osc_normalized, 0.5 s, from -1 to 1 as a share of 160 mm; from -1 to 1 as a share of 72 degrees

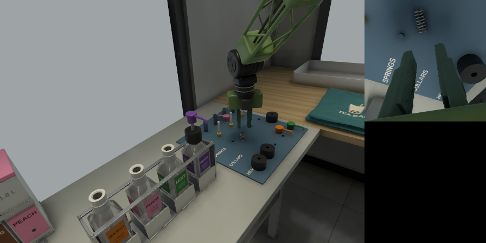R 947 -194 68, 0 1 -100, -54 -84 0, 25. Base. Camera 423 266 500, 80 -34 -49, -45 -89 -13

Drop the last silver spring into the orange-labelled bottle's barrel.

[0.041, -0.023, -0.158, 0.000, 0.000, 0.000, 0.52, 0.000, 0.000, 0.000]
